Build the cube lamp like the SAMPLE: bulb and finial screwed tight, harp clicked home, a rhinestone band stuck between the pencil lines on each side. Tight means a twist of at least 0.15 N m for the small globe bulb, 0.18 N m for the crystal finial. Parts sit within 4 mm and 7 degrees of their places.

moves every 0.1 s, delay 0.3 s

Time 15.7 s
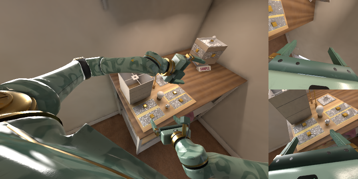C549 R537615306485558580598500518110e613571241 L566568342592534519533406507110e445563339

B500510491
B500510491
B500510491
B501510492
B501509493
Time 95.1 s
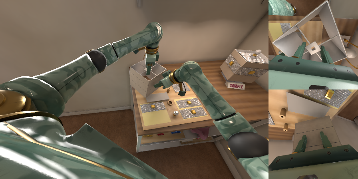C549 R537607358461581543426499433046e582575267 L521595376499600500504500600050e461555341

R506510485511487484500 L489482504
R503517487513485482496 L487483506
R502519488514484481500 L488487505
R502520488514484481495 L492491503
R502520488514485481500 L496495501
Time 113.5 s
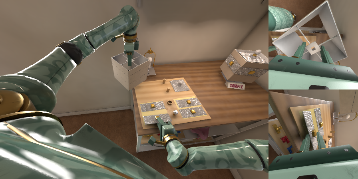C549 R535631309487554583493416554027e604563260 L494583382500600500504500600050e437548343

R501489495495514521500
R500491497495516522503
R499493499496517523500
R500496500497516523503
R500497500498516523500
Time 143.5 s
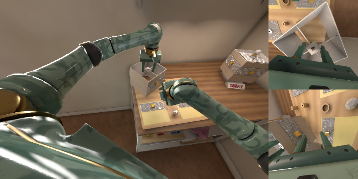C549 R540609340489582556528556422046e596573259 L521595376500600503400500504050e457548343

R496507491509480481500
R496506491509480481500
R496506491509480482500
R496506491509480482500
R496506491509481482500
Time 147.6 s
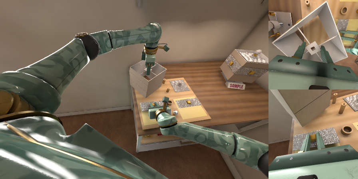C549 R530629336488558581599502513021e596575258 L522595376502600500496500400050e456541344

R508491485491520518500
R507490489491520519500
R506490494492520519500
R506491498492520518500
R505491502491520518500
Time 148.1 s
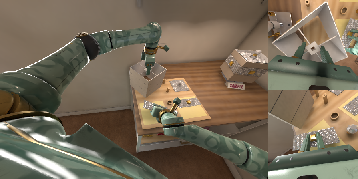C549 R534622328494567574592532478021e600579251 L521595376502600500496500400050e456541344

R504490504491520518500
R504490505491520519500e496500504
R504490505492520519500
R504490505492520518500
R503490505492519518500
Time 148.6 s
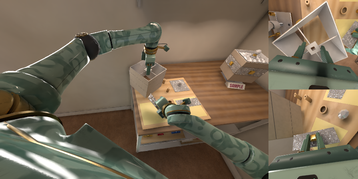C549 R537617328495577564562552441021e598583250 L522595376502600500496500400050e456541344

R503489505492519518500
R503490505491520519500
R503490506491520519500
R503489508492520519500
R502489510492519518500
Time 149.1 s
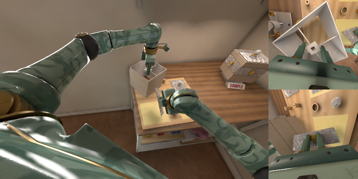C549 R539612331489584554516555418021e595583252 L522595376502600500496500400050e456541344

R501489513492519518500
R501489516492520518500
R500488519492519518500
R500488522492519519500
R500489524492519518500
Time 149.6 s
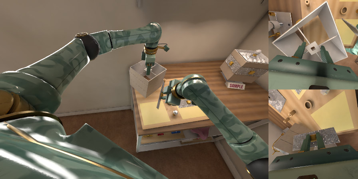C549 R541606337477586546467537413021e593581255 L522595376502600500496500400050e456541344

R500490523493517516500
R500491521494514513500
R500493516496510509500
R500495510498507506500
R500497504499504503500
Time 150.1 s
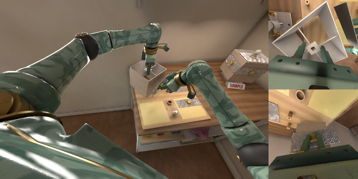C549 R541601349464584542432508427021e588577262 L522595376502600500496500400050e456541344

hold
hold
hold
R498507502
R496514504
R495518505500500501500
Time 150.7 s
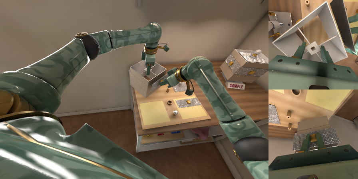C549 R541599353462582542426500433021e586575265 L522595376502600500496500400050e456541344

R496517505
R495511505
R495505505
R495502505
R495500505
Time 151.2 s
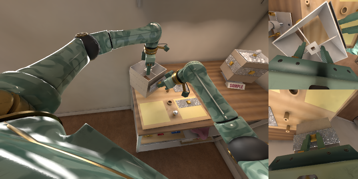C549 R539606355461582542426499433021e582577265 L522595376502600500496500400050e456541344

R495499504
R496500504
hold
R498499501500500500500
hold
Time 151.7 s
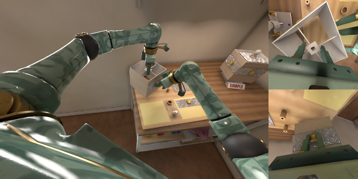C549 R537608358461582542426499433021e579576267 L521595377501600500496500400050e456541344

hold
R498499500500500500525
hold
hold
hold
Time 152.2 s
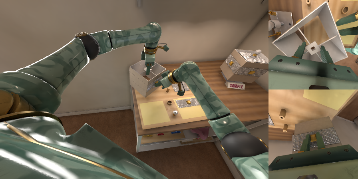C549 R536608359461582542426499433021e579576268 L521595377501600501496501400050e456541344

hold
hold
R505497493
R511493487
R516484483
R516476483501498498500
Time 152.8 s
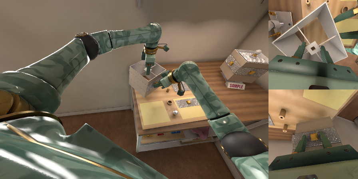C549 R536608359461582542426499433046e578576268 L521595377501600501496501400050e456541344

R517482486503492493500
R518494489506486488500
R519503492508483484500
R520506493509481482500
R520508493509480482500
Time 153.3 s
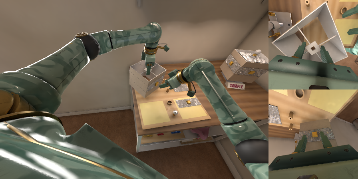C549 R544601352463583542429504429046e588576263 L522595376502600500496500400050e456541344

R520508493509480481500
R520508493509480481500
R519508493509480482500
R519507494509480482500
R519507494509480481500
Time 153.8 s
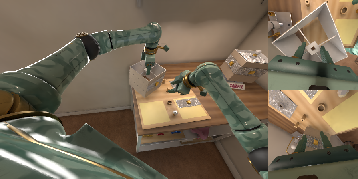C549 R554604348475586545464535414046e594576258 L522595376502600500496500400050e456541344

R520507494509481481500
R520507494509480481500
R519507494509480481500
R518507494509480482500
R519507494509480482500
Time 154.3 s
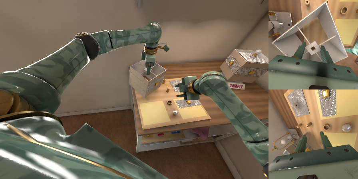C549 R565608345487584553512554417046e601578251 L522595376502600500496500400050e456541344

R518506494510480482500
R518506494510480481500
R518506494509480481500
R518506494509480481500
R518507494509480482500
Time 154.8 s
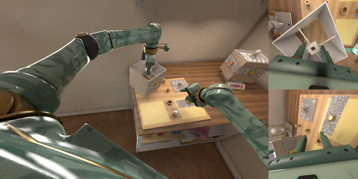C549 R575612342493577563559554440046e608578241 L522595376502600500496500400050e456541344

R518507494509480482500
R517506494510480481500
R517506494510480481500
R516506493509481482500e509493485
R515505494508483484500e508492488
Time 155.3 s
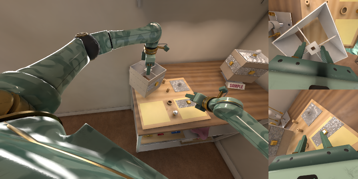C549 R585616339492568573591535477046e615576231 L521595376502600500496500400050e456541344

R512504495506485487500e507491492
R509503496505489490500e506492495
R505501498503493494500
R503501498501497497500
hold
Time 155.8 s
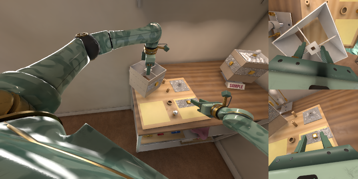C549 R593620336486559580599506512046e620572225 L522595376502600500496500400050e456541344

hold
R499499500
hold
hold
R499499500
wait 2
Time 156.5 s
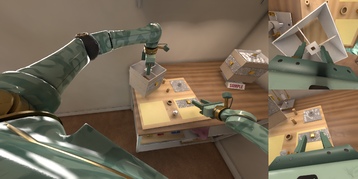C549 R595620336485558580598500519046e621570224 L522595376502600500496500400050e456541344

hold
R496508504500501500500 L500498500500495500500
R492517508 L500498500501488499500
R491521511500502499500 L500499500501480499500
R492520511 L499499500501472499500
R495517510 L500499499501465499500
R497515510500501500500 L500499499502459499500
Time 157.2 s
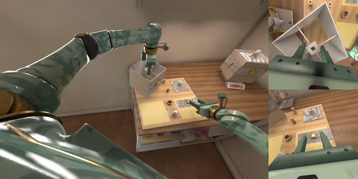C549 R592625338486558580598500518046e619573226 L522595376502600501508501400050e456541344

R497512509 L500499500502456499500
R498509507500500500460 L499498500501455498500
R499505504500500500460 L499498500501456498500
R500502500500500499462 L500498500502458499500
R499502499 L500499500501465499500
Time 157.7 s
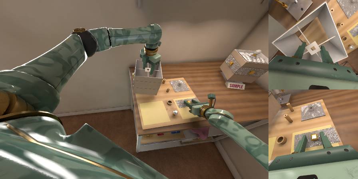C549 R590634344487558581599500516046e613579232 L522595377502600504572502431050e455538344

L500499500501473499500
L499499500501482500500
L500499499501489500500
hold
L499499500500499500500
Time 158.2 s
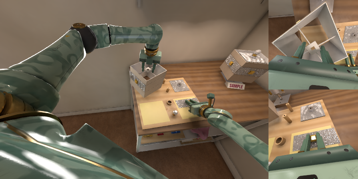C549 R590634345487558581599499516020e612579234 L522595377501600507599500489050e456534345

hold
hold
R499491499
R498479499499501501500
R496468500498504504500
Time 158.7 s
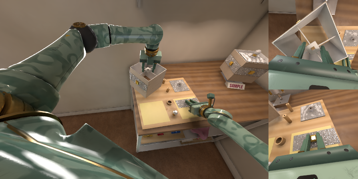C549 R590634345487557581599499516021e612579234 L522595377500600507600500495050e456534345

R493468501496508508500
R490476502495513512500e496504503
R486486503493516515500e489511506
R484492503492518517500e487511510
R483492503492519518500
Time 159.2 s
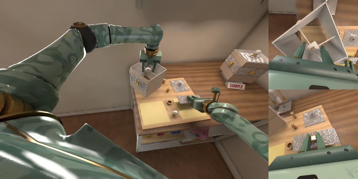C549 R588621345490560579599508507021e614576233 L522595377500600507600500495050e456534345

R483492502492519518500
R483492502491519518500
R483493502491519518500
R483493503492520518500
R483492502492520518500
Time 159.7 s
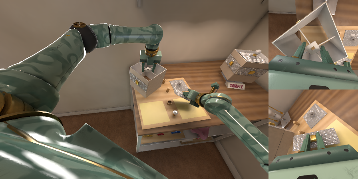C549 R580617347494569572588537471021e608581238 L522595377500600507600500495050e456534345

R482492502492519517500
R482492502492519517500
R482492502492519518500
R483492502491519518500
R483492503491519518500
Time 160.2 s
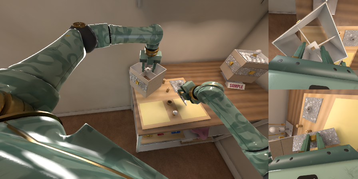C549 R571613348494578562556554437021e600582247 L522595377500600507600500495050e456534345

R482491503492519518500
R481491502492519518500
R482492502492519517500
R482491502492519517500
R481491502492519518500
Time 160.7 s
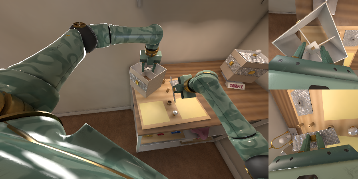C549 R561609350487584552510554416021e593582255 L522595377500600507600500495050e456534344

R481491503492519518500
R481491503492519518500
R481491503492519518500
R482491503492518518500
R482491503492518517500
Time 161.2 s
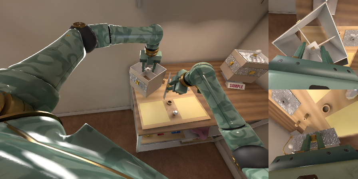C549 R551605351476586545464536414021e586581261 L522595377500600507600500495050e456534345

R484492502493516515500
R487494502495513512500e490503503
R491495501496509509500 L500498499
R494497500497506506500
hold
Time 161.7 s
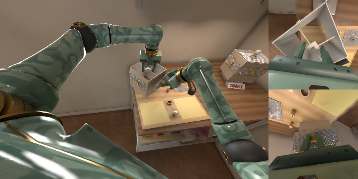C549 R542601353464583543431508428020e580580264 L522595377500600507600500495050e456534344

R499499500
hold
hold
R499507501500501500500
R497515503
R496518504
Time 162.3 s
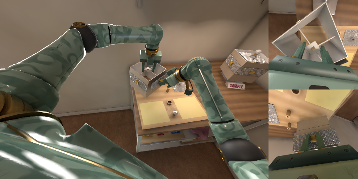C549 R540600354461582542426500433020e578580265 L522595377500600507600500495050e456534344

R497517504501500501500
R496513505
R495507505
R495502505
R495500505
